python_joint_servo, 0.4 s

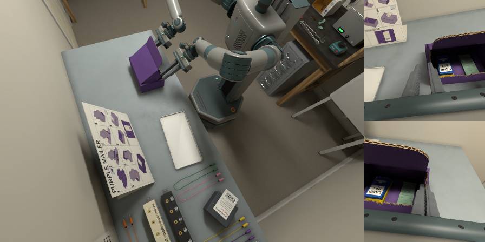R joints 103 36 -114 129 -151 77 107, 674 -137 98, 83 6 -55, 5 -100 -2, 2. L joints 118 20 -123 130 -133 80 124, 632 89 127, 79 6 -61, 7 -100 0, 20. Torso joints 591. Base. Camera 839 679 960, -23 -32 -92, -93 35 11
right.servo_j([1.801, 0.629, -1.997, 2.250, -2.634, 1.348, 1.861])
right.gripper.move(0.002)
left.servo_j([2.066, 0.354, -2.140, 2.272, -2.320, 1.396, 2.169])
left.gripper.move(0.020)
torso.move(0.591)
base.move(0.000, 0.000, 0.000)

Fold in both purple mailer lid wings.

right.servo_j([1.797, 0.630, -1.995, 2.248, -2.640, 1.346, 1.866])
right.gripper.move(0.000)
left.servo_j([2.207, 0.469, -2.057, 2.075, -1.778, 1.185, 1.707])
